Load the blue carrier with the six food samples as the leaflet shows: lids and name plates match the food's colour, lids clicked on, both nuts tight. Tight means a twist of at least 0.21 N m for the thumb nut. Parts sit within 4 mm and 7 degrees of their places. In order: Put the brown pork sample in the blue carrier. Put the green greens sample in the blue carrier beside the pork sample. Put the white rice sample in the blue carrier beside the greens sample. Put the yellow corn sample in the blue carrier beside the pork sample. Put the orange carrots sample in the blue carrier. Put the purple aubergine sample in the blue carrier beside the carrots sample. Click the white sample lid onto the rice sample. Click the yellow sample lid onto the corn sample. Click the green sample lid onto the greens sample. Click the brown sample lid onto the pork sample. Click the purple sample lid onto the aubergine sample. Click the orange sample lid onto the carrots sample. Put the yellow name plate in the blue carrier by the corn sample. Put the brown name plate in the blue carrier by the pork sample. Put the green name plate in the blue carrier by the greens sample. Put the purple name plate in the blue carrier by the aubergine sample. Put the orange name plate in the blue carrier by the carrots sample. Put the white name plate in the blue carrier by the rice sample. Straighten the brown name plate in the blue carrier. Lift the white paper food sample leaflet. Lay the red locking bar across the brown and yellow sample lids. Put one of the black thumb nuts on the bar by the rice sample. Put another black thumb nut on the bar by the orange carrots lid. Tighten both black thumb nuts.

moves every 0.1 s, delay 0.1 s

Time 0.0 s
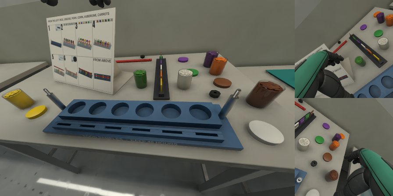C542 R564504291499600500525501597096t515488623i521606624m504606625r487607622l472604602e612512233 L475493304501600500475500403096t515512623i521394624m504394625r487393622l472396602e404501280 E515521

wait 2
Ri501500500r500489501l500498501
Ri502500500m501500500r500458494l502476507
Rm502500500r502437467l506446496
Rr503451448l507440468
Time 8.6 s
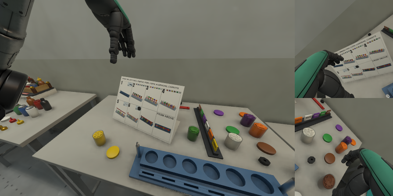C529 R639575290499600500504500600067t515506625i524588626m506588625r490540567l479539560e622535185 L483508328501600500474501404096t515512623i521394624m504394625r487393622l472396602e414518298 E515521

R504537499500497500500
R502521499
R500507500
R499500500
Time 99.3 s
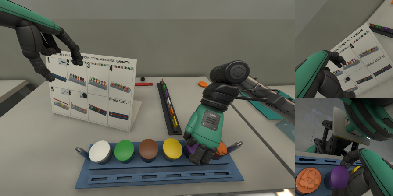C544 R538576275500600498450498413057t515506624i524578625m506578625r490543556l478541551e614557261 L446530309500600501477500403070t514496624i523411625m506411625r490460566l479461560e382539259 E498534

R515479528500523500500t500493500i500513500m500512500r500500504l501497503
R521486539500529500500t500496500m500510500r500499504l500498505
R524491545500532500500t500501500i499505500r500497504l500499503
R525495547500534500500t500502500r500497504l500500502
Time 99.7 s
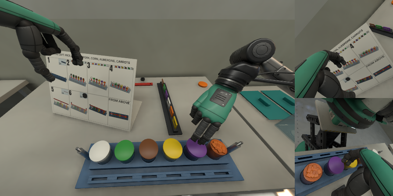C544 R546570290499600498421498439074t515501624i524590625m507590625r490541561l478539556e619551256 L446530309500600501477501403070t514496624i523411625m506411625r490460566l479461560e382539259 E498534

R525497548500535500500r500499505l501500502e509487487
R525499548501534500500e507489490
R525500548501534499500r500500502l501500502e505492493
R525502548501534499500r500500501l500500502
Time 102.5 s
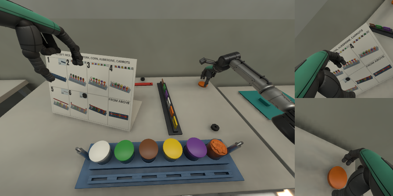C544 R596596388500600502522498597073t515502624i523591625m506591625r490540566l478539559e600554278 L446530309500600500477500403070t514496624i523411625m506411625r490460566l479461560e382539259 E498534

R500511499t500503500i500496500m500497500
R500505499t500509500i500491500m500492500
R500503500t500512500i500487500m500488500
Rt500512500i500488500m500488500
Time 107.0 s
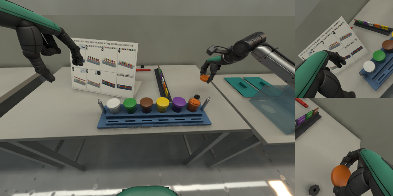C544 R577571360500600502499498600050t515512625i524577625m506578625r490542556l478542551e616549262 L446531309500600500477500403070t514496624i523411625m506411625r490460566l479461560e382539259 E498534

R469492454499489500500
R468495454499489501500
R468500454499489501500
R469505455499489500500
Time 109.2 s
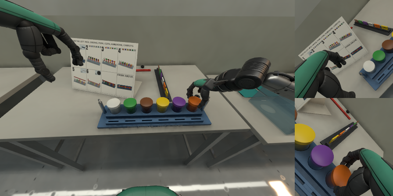C544 R554581327499600501471499596050t515512625i524576625m506578625r490543556l478542551e624545246 L446531309500600501477501403070t514496624i523411625m506411625r490460566l479461560e382539259 E498534

hold
hold
R500502500t500514498i499493499m500493498 L492491508e497491496
R500500500t500501500i500500501m500499500 L483483517e495484493
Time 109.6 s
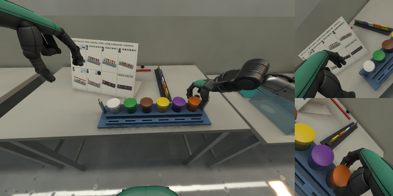C544 R554581328499600501471499596051t515512624i524576625m506578625r490543556l478542551e624545246 L445530310500600500477500403070t514496624i523411625m506411625r490460566l479461560e382538259 E498534

R500499500t500499500i500501500m500501500 L472482528e495485492
R500498499t500499500i500502500m500502500 L465488533e497492494
R500489499500499500500t500499500i500502499m500502500 L466496532
R499478501500496500500t500498500i500502500m500502500 L472504525
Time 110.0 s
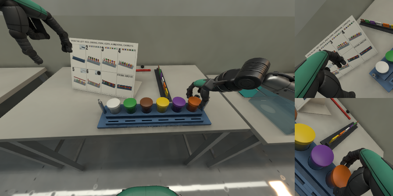C544 R554581327499600500471500596055t515509624i524579625m506581625r490543556l478542551e624545246 L434524320500600500477500403070t514496624i523411625m506411625r490460566l479461560e381534257 E498534

R494475508500486500500t500493500i500509500m500508500r500498503l500499503 L484505514
R488479516500475500500t500504500i500497500m500497500r500497510l501497509e491505522 L494502505
R483487522500469500500t500512500i499489500m500489500e486512529
R480492525500468501500t500512500e480515535
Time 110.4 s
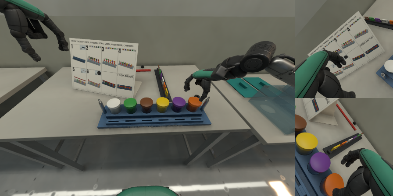C544 R550571333499600500443499582051t515512625i524578625m506579626r490540565l479539558e621547255 L428526326500600501477501403070t514496624i523411625m506411625r490460566l479461560e380535256 E498534

R479496526500468501500t500511500i500488500m500488500
R479498527500468500500t500510500i500495500m500494500
R479500526500468500500t500510500i500495500m500494500
R478502526500468500500t500502499i500497499m500497499
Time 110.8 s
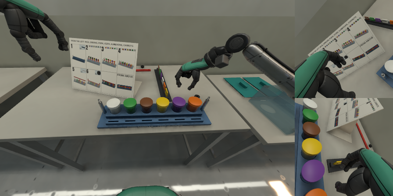C544 R541570344499600499412499548027t515525625i524567626m506568626r490540566l479539560e609553271 L428526326500600501477501403070t514496624i523411625m506411625r490460566l479461560e380535256 E498534

R479504526500468500500t501509497i499492498m500492497r500500498l500501498
R480507525501469500500t500501500i500499500m500499500r500501500l500501500
R483510521501473500500t501509498i500497499m500497499r500500499l500500499
R488511515501478499500t501515496i499495498m499494498r500500497l500500498
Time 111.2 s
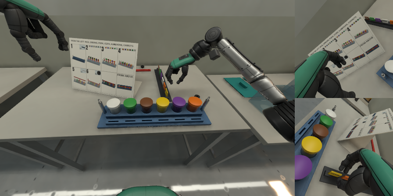C544 R533573354499600499400499506018t515530623i523563625m506564624r490541565l479539559e592552285 L428526326500600501477501403070t514496624i523411625m506411625r490460566l479461560e380535256 E498534

R494507508501487499500t500499501i500501501m500501501r500500501l500500501
Rt499492503i501505502m500504502r500500502
Rt499490503
hold
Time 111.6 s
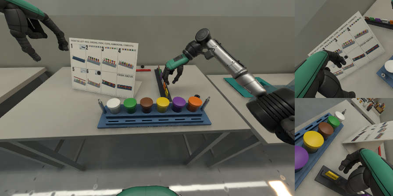C544 R531575356500600500400500495020t515530624i524565625m506564625r490540566l478539560e587551288 L428526326500600501477501403070t514496624i523411625m506411625r490460566l479461560e380535256 E498534

Rm500501500
hold
Re503495500
Re508487499
R500499500e509482499
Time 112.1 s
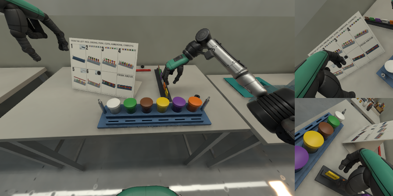C544 R531575356500600500400500495021t515529624i524565625m506565625r490540566l478539560e588549288 L428526326500600501477501403070t514496624i523411625m506411625r490460566l479461560e380535256 E498534

Re509481499
R499500499e508481499
Re507481499
R499499500500499501500e505480499
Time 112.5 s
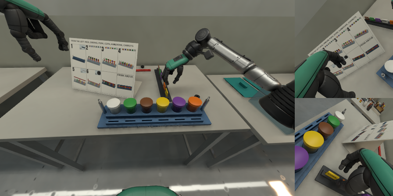C544 R531575356500600500400500495021t515529624i524565625m506565625r490540566l478539560e591543288 L428526326500600501477501403070t514496624i523411625m506411625r490460566l479461560e380535256 E498534

R500499500e504480499
Re502485499
hold
hold
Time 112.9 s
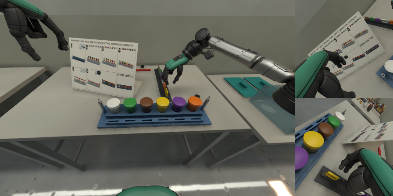C544 R531575356500600500400500495021t515529624i524565625m506565625r490540566l478539560e592535287 L428526326500600501477501403070t514496624i523411625m506411625r490460566l479461560e380535256 E498534

hold
hold
R496506500
R492514499
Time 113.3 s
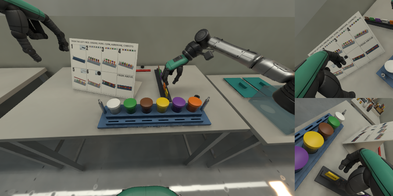C544 R531575357499600500400499495021t515529624i524565625m506565625r490540566l478539560e592535287 L428526326500600501477501403070t514496624i523411625m506411625r490460566l479461560e380535256 E498534

R492522499500499499500
R494526500
R497524500
R499520500t500503500i500497500m500497500
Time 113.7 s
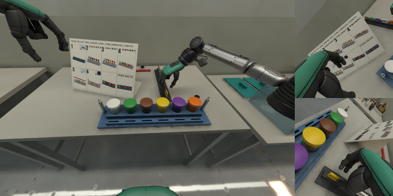C544 R528585357500600500400500494021t515529624i524565625m506565625r490540566l478539560e591540288 L428526326500600501477501403070t514496624i523411625m506411625r490460566l479461560e380535256 E498534

R500512500t500505500i500495500m500495500
R500507500t500505500i500494500m500495500
Rt500505500i500494500m500495500
R500501499t500505500i500494500m500495500
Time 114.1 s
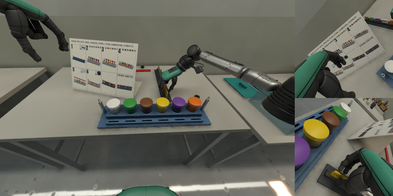C544 R528589357500600500400500494013t515533624i524561626m506561625r490540566l478539560e591541288 L428526326500600501477501403070t514496624i523411625m506411625r490460566l479461560e380535256 E498534

Rt500505500i500494500m500495500
Rt500505500i500494500m500495500
Rt500501500i499497500m500495500
R500498500t500504499i499497499m500499499
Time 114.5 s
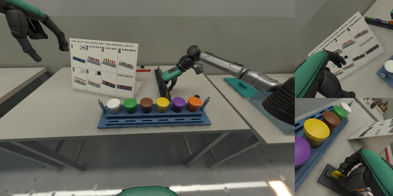C544 R528590356500600500400500494002t515537625i525554626m506555626r490540566l478539560e591542288 L428526326500600501477501403070t514496624i523411625m506411625r490460566l479461560e380535256 E498534

R501486500500498500500t501512496i498494498m500497498r500500498l501500498e499492502
R500471498500494500500t502518493i498492496m499494496r500500497e497486503
R498460490500483500500t502519493i498491496m499493496r500500497l501500497e491483506
R495458479500471500500i498490496m499491496r500500497e487483507
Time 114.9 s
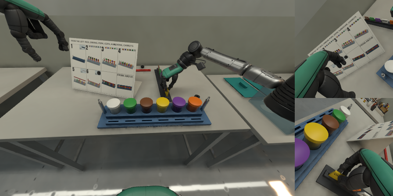C544 R528584356500600500400500491000t515539624i524553626m506554625r490540564l479539558e590538288 L428526326500600501477501403070t514496624i523411625m506411625r490460566l479461560e380535256 E498534

R493461469500464500500r500500497l500500498
R492468461499463500500r500500497l500500498
R491475455499463499500r500500497l500500498
R491480453499463499500e497493501
